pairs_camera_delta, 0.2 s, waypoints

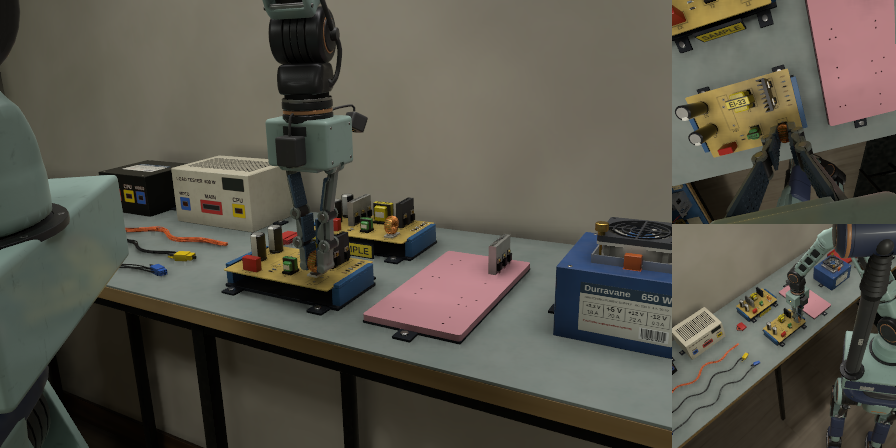R -26 41 859, 5 96 28, 84 11 -53, 14. Base. Camera 350, -5 -96 -28

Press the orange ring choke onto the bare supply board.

position x=+0 y=+7 z=+2 rotation rx=-0.1 ry=+0.1 rz=-0.4 grip=-14 | base forward=+1 left=+0 turn_left=+0.0
